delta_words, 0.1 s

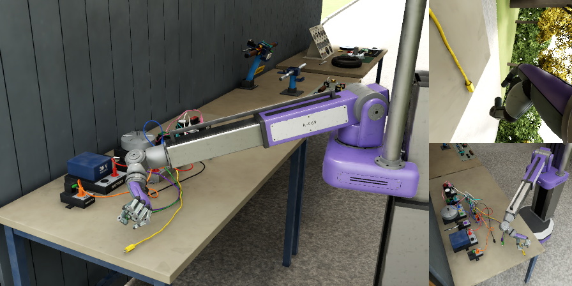R -244 724 1163, -48 59 -66, 77 -8 -63, 11, tips 17 26 104, 17 69 105, 6 36 86, -9 32 79, -18 32 70. Base. Camera 805, 0 37 93, 100 -1 0

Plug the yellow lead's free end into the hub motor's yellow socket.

R down 9 tipaway 0 close 1t500500500i500500500m500500500r500500500l500500501 B500500500
